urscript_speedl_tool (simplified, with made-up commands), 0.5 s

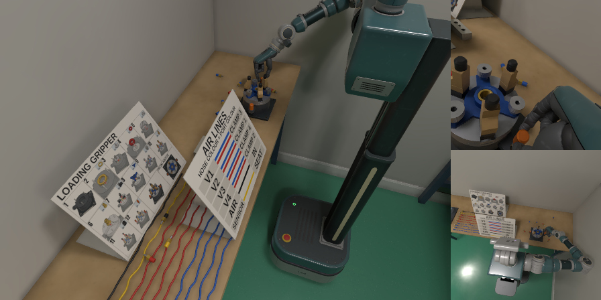R 170 777 1179, 3 96 -29, -100 0 -8, 5, tips 15 32 124, 16 59 125, 7 45 63, -10 42 56, -22 42 51. Base. Camera 884, 0 73 68, 100 0 0

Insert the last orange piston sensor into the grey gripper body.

speedl(in_tool([-0.008, 0.001, 0.024, 0.01, -0.01, 0.00]), a=5)
rq_move(255)
set_thumb([0.000, 0.000, 0.000])
set_index([0.000, 0.000, 0.000])
set_middle([0.000, 0.000, 0.000])
set_ring([0.000, 0.000, 0.000])
set_little([0.000, 0.000, 0.000])
set_base([0.000, 0.000, 0.000])
